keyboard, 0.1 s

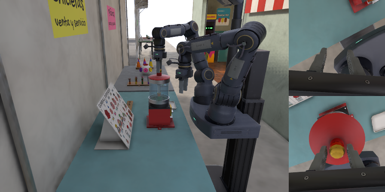R 88 272 1223, 0 100 0, 29 0 96, 41. L 206 339 1020, 0 100 1, 58 -1 82, 42. Base. Camera 641, -1 34 94, 100 2 0

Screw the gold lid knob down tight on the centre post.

R> q11
